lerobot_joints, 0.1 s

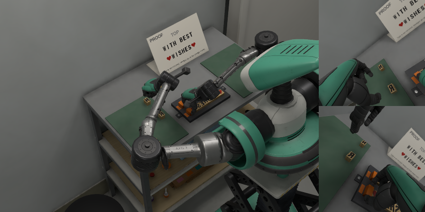R joints 95 11 -96 110 48 -91 100, 427 95 886, 0 1 -100, 100 1 0, 12, tips 15 26 124, 15 62 126, 7 45 63, -10 43 56, -22 42 51. L joints 119 69 -104 126 67 -70 61, 493 213 984, 0 0 -100, -100 0 0, 30, tips 15 -16 124, 15 -78 125, 6 -44 74, -10 -40 66, -22 -39 59. Torso joints 218. Base. Camera -522 901 2315, 55 -38 -75, -61 -79 -5
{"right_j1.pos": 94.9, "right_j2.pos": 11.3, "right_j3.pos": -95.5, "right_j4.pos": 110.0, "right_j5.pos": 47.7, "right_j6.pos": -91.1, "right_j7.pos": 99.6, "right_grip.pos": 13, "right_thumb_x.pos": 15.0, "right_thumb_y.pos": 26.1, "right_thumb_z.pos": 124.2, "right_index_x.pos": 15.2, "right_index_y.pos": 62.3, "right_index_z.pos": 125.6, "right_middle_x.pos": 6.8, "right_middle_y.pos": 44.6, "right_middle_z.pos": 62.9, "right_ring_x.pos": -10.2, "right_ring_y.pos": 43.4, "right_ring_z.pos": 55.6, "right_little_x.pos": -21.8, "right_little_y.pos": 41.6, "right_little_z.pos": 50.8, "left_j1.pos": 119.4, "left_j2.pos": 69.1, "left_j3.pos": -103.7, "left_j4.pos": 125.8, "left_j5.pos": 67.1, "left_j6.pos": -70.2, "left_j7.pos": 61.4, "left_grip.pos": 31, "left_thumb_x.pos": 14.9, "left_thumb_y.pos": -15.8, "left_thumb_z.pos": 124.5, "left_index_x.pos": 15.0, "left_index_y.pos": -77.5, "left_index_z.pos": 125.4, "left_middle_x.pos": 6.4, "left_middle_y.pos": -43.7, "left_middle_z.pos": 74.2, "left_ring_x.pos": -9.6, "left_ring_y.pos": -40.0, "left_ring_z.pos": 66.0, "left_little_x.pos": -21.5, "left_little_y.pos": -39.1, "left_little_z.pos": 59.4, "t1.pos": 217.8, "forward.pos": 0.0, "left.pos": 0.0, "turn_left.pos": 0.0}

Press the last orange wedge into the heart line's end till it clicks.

{"right_j1.pos": 94.6, "right_j2.pos": 11.4, "right_j3.pos": -96.0, "right_j4.pos": 109.9, "right_j5.pos": 47.3, "right_j6.pos": -90.8, "right_j7.pos": 99.7, "right_grip.pos": 0, "right_thumb_x.pos": 17.5, "right_thumb_y.pos": 53.6, "right_thumb_z.pos": 115.1, "right_index_x.pos": 20.2, "right_index_y.pos": 36.2, "right_index_z.pos": 114.6, "right_middle_x.pos": 6.8, "right_middle_y.pos": 44.8, "right_middle_z.pos": 63.0, "right_ring_x.pos": -10.4, "right_ring_y.pos": 43.7, "right_ring_z.pos": 55.4, "right_little_x.pos": -21.2, "right_little_y.pos": 41.0, "right_little_z.pos": 51.6, "left_j1.pos": 119.4, "left_j2.pos": 69.0, "left_j3.pos": -103.7, "left_j4.pos": 125.6, "left_j5.pos": 67.1, "left_j6.pos": -70.2, "left_j7.pos": 61.3, "left_grip.pos": 31, "left_thumb_x.pos": 15.0, "left_thumb_y.pos": -15.3, "left_thumb_z.pos": 124.5, "left_index_x.pos": 15.0, "left_index_y.pos": -77.5, "left_index_z.pos": 125.4, "left_middle_x.pos": 6.5, "left_middle_y.pos": -43.7, "left_middle_z.pos": 74.3, "left_ring_x.pos": -9.6, "left_ring_y.pos": -40.0, "left_ring_z.pos": 66.1, "left_little_x.pos": -21.4, "left_little_y.pos": -39.1, "left_little_z.pos": 59.4, "t1.pos": 217.7, "forward.pos": 0.0, "left.pos": 0.0, "turn_left.pos": 0.0}
